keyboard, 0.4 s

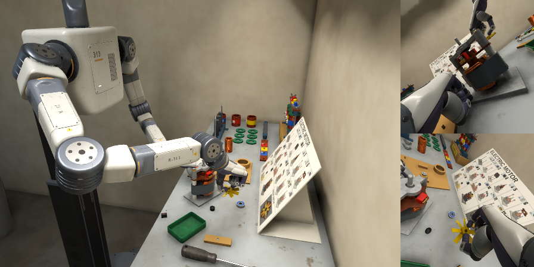R 92 523 748, 1 100 -1, 83 0 56, 7, tips 17 30 107, 18 61 108, 6 45 63, -11 43 56, -22 42 51. L 22 625 961, 58 78 -25, -71 63 31, 0, tips 21 -44 81, 19 -47 124, 6 -44 75, -10 -40 66, -22 -39 59. Base. Camera 644, 0 39 92, 100 1 0

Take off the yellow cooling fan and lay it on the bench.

R> d5 f67 s9 i1 x7
